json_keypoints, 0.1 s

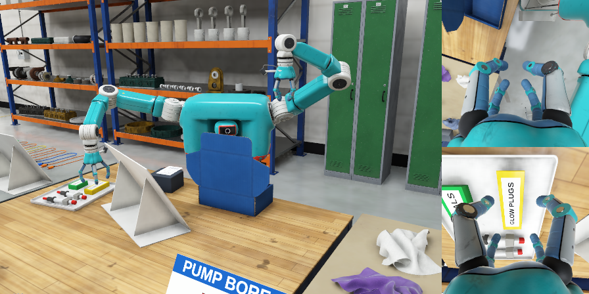R 385 -541 867, -3 1 -100, 84 55 -2, 88, tips 0 -51 123, 51 0 123, 0 50 123, -50 0 123. L 302 288 1225, -1 0 -100, -70 -71 0, 36, tips 0 25 123, 25 0 123, 0 -24 123, -24 0 123. Base. Camera 1894 339 1454, -95 -19 -26, -19 98 -2
{"right": {"points": [388.0, -542.1, 986.7, 339.8, -570.2, 867.6, 430.2, -511.3, 865.9], "thumb": [0.0, -51.2, 123.4], "index": [50.8, 0.0, 123.3], "middle": [0.0, 50.2, 123.4], "ring": [-50.4, 0.0, 123.3]}, "left": {"points": [302.7, 287.5, 1344.7, 281.9, 267.9, 1224.8, 321.3, 307.7, 1224.6], "thumb": [0.0, 25.0, 122.8], "index": [25.0, 0.0, 122.9], "middle": [0.0, -24.4, 122.7], "ring": [-24.5, 0.0, 123.2]}, "base": [0.0, 0.0, 0.000]}

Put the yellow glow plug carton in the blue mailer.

{"right": {"points": [391.1, -551.3, 956.5, 338.8, -578.4, 838.2, 432.2, -519.2, 835.0], "thumb": [0.0, -52.3, 123.3], "index": [52.6, 0.0, 123.2], "middle": [0.0, 51.8, 123.2], "ring": [-52.0, 0.0, 123.2]}, "left": {"points": [303.4, 287.6, 1344.4, 282.6, 268.0, 1224.6, 322.1, 307.9, 1224.3], "index": [24.5, 0.0, 122.9], "middle": [0.0, -24.2, 122.6], "ring": [-24.2, 0.0, 123.2]}, "base": [0.5, 0.0, 0.000]}
